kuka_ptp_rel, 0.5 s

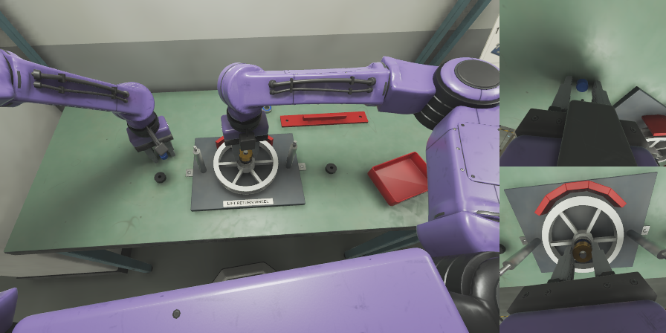R joints 94 31 85 109 -56 -103 -69, 431 -50 96, 0 0 -100, 0 -100 0, 34. L joints 128 11 19 97 -24 -45 61, 514 183 15, 0 0 -100, 29 -96 0, 40. Torso joints 718. Base. Head -9 61. Camera 115 -10 596, 48 -8 -87, -16 -99 0

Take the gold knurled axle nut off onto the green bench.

R: PTP_REL {A1 -6.89, A2 -0.14, A3 7.29, A4 -0.12, A5 -0.44, A6 -7.79, A7 -41.83}
R: GRIP(0.2)
L: PTP_REL {A1 -0.29, A2 -0.07, A3 -0.05, A4 -0.12, A5 -0.11, A6 0.22, A7 -0.05}
SET_torso({t1 1.9})
